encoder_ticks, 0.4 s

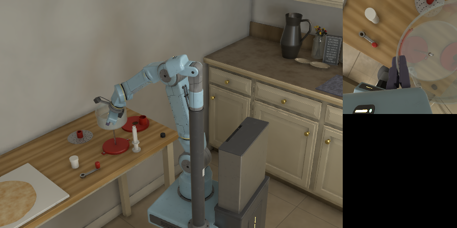R joints 0 8 -2 119 16 32 117, 524 18 197, 46 16 -87, 52 -84 12, 2. Torso joints 503. Base. Camera -697 1260 1222, 49 -71 -50, -84 -54 -5
2049,2140,2024,3404,2227,2407,3384,2,503,0,0,2048

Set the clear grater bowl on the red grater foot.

2074,2151,2031,3393,2258,2436,3338,0,503,0,0,2048
